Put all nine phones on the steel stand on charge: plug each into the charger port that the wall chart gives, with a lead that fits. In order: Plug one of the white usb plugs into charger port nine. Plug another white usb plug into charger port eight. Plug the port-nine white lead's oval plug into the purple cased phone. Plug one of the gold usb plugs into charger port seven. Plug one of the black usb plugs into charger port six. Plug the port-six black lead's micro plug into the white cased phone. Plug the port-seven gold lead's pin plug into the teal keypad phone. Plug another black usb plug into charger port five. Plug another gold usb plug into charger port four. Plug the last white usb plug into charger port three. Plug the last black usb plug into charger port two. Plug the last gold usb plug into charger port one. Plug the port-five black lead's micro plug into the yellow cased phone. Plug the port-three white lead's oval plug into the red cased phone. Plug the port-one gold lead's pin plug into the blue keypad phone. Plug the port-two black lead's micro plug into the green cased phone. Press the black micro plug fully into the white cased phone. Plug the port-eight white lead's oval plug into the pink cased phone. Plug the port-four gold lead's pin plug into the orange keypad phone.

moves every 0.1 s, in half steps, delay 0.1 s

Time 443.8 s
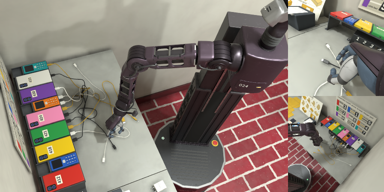C557 R509847411523591465417500445016t514520590i514560592m505537562r492534555l482533550e525745446

R503484543
R500490528
R502496512
R504498502500500500500
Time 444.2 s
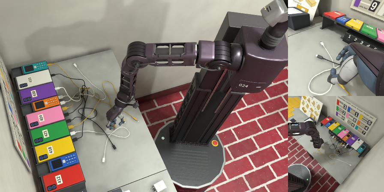C557 R509844419522591464415500448016t514520590i514560592m505537562r492534555l482533550e524740447

hold
hold
hold
hold
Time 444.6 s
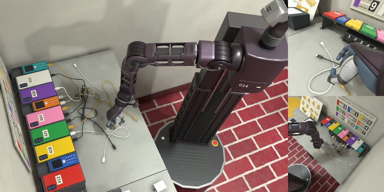C557 R509844419522591464415500448016t514520590i514560592m505537562r492534555l482533550e524740447

R505500525500506500500
R510500552500512500500
R515500576500518500500
R517500591500522500500
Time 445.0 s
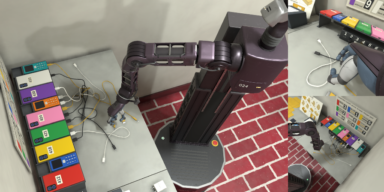C557 R510844426520591463412500452016t514520590i514560592m505537562r492534555l482533550e525740448

R517500589500522500500
R513500574500518500500
R511500556
R507500539
